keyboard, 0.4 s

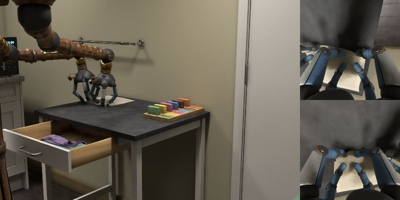R -280 483 2312, -13 98 16, -7 -17 98, 47, tips 0 -36 176, 30 0 174, 0 30 174, -30 0 174. L -380 484 2414, 18 98 -10, -98 18 -8, 47, tips 0 36 176, 30 0 174, 0 -30 174, -30 0 175. Base. Camera 1327, 0 20 98, 100 0 0

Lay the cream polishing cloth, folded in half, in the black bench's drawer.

R> a1 z25 thumb 0 -2 1 ring -1 0 1 L> s1 z28 thumb 0 3 1 ring -1 0 0
